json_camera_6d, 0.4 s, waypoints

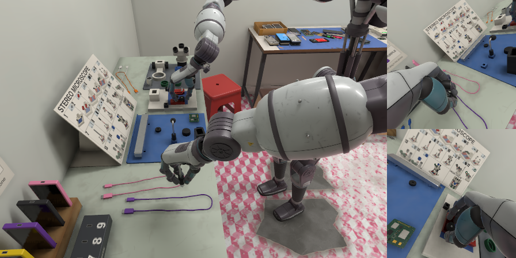R -58 -158 1136, 1 75 67, -100 -1 2, 32, tips 21 32 153, 34 84 155, 9 84 154. L -35 145 698, 0 76 65, 94 22 -26, 5, tips 22 -44 152, 34 -67 154, 9 -71 153. Base. Camera 1478, -1 -76 -65
{"right": {"position": [-0.058, -0.158, 1.136], "rotation": [-0.022, 0.665, -0.746, -1.000, -0.010, 0.020], "gripper": 0.032, "thumb": [0.021, 0.032, 0.153], "index": [0.034, 0.084, 0.155], "middle": [0.009, 0.084, 0.154]}, "left": {"position": [-0.035, 0.145, 0.698], "rotation": [0.343, -0.614, 0.711, 0.939, 0.221, -0.262], "gripper": 0.005, "thumb": [0.022, -0.044, 0.152], "index": [0.034, -0.067, 0.154], "middle": [0.009, -0.071, 0.153]}, "base": [0.000, 0.000, 0.000]}

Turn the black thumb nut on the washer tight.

{"right": {"position": [-0.057, -0.158, 1.137], "rotation": [0.649, 0.494, -0.578, -0.760, 0.430, -0.487], "gripper": 0.031, "thumb": [0.021, 0.032, 0.153], "index": [0.034, 0.084, 0.155], "middle": [0.009, 0.084, 0.154]}, "left": {"position": [-0.035, 0.146, 0.698], "rotation": [0.343, -0.614, 0.711, 0.939, 0.221, -0.263], "gripper": 0.000, "thumb": [0.026, -0.068, 0.143], "index": [0.031, -0.054, 0.148], "middle": [0.008, -0.059, 0.147]}, "base": [0.000, 0.000, 0.000]}
